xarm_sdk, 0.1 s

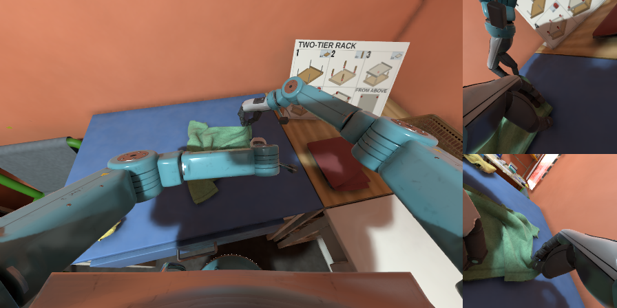R 640 -58 837, 7 20 -98, 33 92 21, 0, tips 14 44 122, 22 52 125, 4 52 124. L 494 -93 800, 10 0 -100, -100 0 -10, 33, tips 16 -23 125, 21 -71 126, 4 -71 126. Base. Head 0 55. Camera 155 0 1315, 57 0 -82, 0 -100 0
right.set_servo_cartesian([639.6, -58.2, 837.5, 168.0, 0.0, 160.1])
right.set_gripper_position(0)
right.move_thumb(14.4, 44.3, 122.2)
right.move_index(22.1, 51.9, 124.9)
right.move_middle(4.1, 52.4, 124.1)
left.set_servo_cartesian([494.0, -92.7, 800.0, -174.4, 0.2, -89.8])
left.set_gripper_position(294)
left.move_thumb(15.5, -22.7, 124.5)
left.move_index(21.1, -70.8, 125.9)
left.move_middle(4.3, -71.0, 125.6)
base.move(0.0, 0.0, 0.0)
head.move(-0.1, 54.9)

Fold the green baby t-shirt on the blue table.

right.set_servo_cartesian([639.5, -58.4, 837.4, 168.0, 0.0, 160.1])
right.move_thumb(19.6, 72.0, 107.3)
right.move_index(18.8, 31.4, 113.9)
right.move_middle(4.8, 42.4, 119.1)
left.set_servo_cartesian([495.0, -92.7, 794.0, -174.3, 0.1, -89.9])
left.set_gripper_position(238)
left.move_thumb(15.5, -26.7, 123.5)
left.move_index(21.1, -65.8, 124.9)
left.move_middle(4.3, -69.0, 124.6)
base.move(-0.2, 0.0, 0.0)
